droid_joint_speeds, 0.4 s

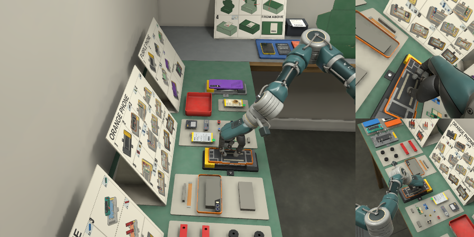R joints 111 44 -116 122 60 -58 75, 510 -64 36, 0 0 -100, 97 25 0, 12, tips 15 28 124, 15 65 125, 7 44 75, -10 40 66, -22 39 59. Torso joints 559. Base. Camera 379 825 833, 27 -76 -59, -94 -33 -2

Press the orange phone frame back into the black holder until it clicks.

[-0.08, -0.02, -0.02, -0.03, -0.07, 0.04, 0.00, 0.90, 0.001, 0.005, -0.001, 0.002, -0.004, 0.000, 0.000, 0.000, 0.000, 0.000, 0.000, 0.000, 0.000, 0.000, 0.000, -0.001, 0.000, 0.000, 0.000]
